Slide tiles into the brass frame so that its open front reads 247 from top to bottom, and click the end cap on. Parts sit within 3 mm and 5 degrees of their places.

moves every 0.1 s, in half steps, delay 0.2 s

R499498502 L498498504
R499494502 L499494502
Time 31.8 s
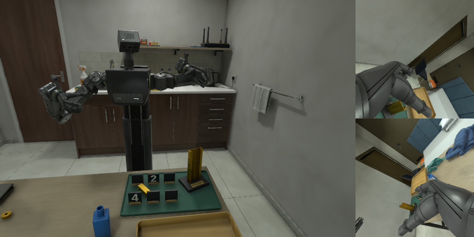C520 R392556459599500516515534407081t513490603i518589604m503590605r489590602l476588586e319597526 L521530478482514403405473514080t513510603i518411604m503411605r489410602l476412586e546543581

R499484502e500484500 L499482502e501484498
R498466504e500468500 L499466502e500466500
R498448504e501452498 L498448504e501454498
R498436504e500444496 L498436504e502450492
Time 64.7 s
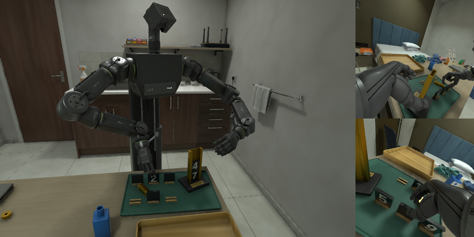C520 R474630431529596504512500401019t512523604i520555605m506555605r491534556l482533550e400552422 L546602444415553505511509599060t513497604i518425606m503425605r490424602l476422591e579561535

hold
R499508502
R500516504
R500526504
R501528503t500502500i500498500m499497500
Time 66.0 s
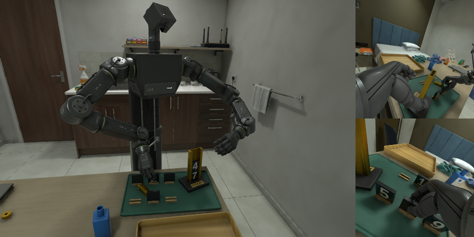C520 R474637432529596504512500401006t512529605i521547606m505547606r491534556l482533550e402556423 L546602444415552505511509599060t513497604i518425606m503425605r490424602l476422591e579561535

Rt501514496i499497498m500494498r500500497l500500498
Rt502516494i499495497m500493497
Rl501500498
R499496502i498493498m499492496r500500498l501501498
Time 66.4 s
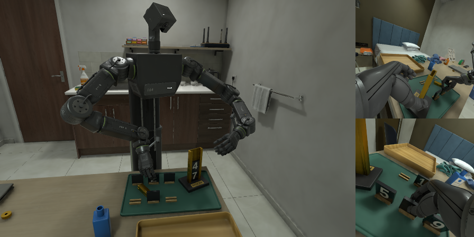C520 R474637432529596503512500401004t513530605i520547605m505546606r491534554l482533549e403556423 L546602444415552505511509599060t513497604i518425606m503425605r490424602l476422591e579561535

R500482500t501514495r500500498
R500460500r500500498l500500498
R504422500500496500500e482458486
R511388501501490498500r500500498l500500498e482440484
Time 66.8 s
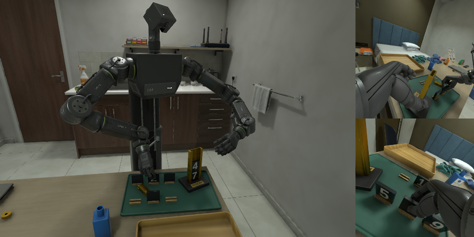C520 R474636432529596503512500401004t513530604i520547606m505546606r491534551l482534546e402556423 L546602444415552505511509599060t513497604i518425606m503425605r490424602l476422591e579561535

R524362501501484498500e485428481
R539352503500480500500e493426478
R560352502500476500500r500501498l500501499e516428474
R578360502500474500500e542434472
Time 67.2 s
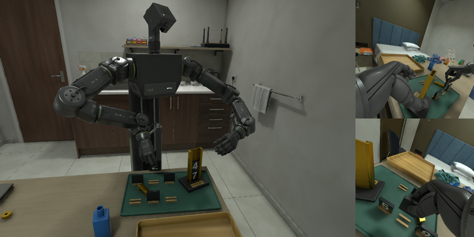C520 R477617432529596505518500402004t513530604i520547606m505546606r492534549l482534544e399547421 L546602444415552505511509599060t513497604i518425606m503425605r490424602l476422591e579561535

R600378503500474500500e571440467
R619398506501474498500e604428466
R635430505501474498500e631416470
R642458505501476498500e635432480
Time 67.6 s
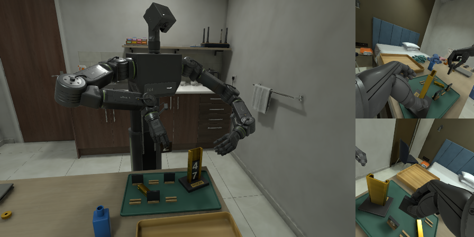C520 R491594432527596509533500405004t513530604i520547606m505546606r492535548l482535543e404535416 L546602444415552505511509599060t513497604i518425606m503425605r490424602l476422591e579561535

R627490503498478499500e618470494
R602510504498482499500e589500502
R563518504499488497500e557510503 Le496504498
R533516502501492498500
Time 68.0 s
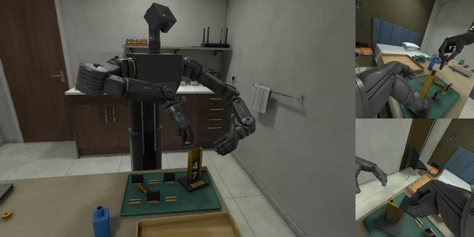C520 R515587433526596513546500411004t513530604i520547606m505546606r492535548l482535543e427524412 L546602444415552505511509599060t513497604i518425606m503425605r490424602l476422591e579561535

R511512501
hold
Rt500514495r500501499l500501499
hold
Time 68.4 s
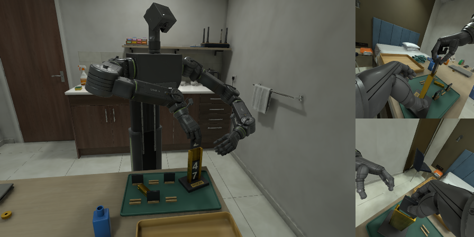C520 R521590433525596515550500413004t513530604i520547606m505546606r492535548l482535543e434525413 L546602444415552505511509599060t513497604i518425606m503425605r490424602l476422591e579562536

hold
hold
R499500502495500497500
R498500504491498495500
R499500506488498493500
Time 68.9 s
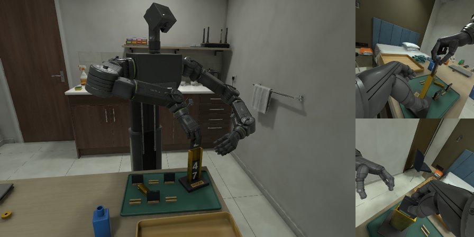C520 R521590433525596515550500413004t512530604i520547606m505546606r492536547l481536543e434526413 L546602444415552505511509599060t513497604i518425606m503425605r490424602l476422591e579562536

R497502505489498494500
R498506504493498496500
R498510504
R499518502
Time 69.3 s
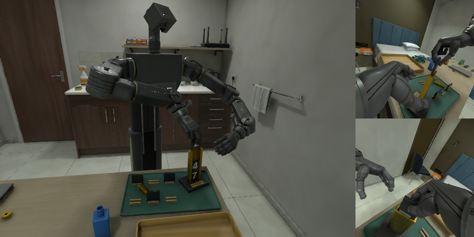C520 R522590433528595510551494414004t512530604i520547606m505546606r492536547l481536543e435527413 L546602444415552505511509599060t513497604i518425606m503425605r490424602l476422591e579562536

R497526501
R497530501
R497530501
R497526501
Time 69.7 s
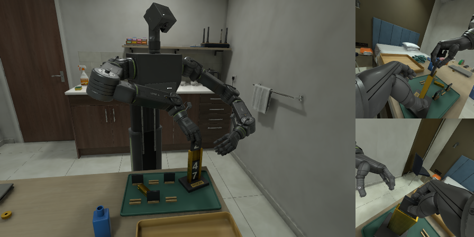C520 R522593434529595509551492415004t512530604i520547606m505546606r492536547l481536543e435529413 L546602444415552505511509599060t513497604i518425606m503425605r490424602l476422591e579562536

R497518501498500499500
R497510501
hold
hold
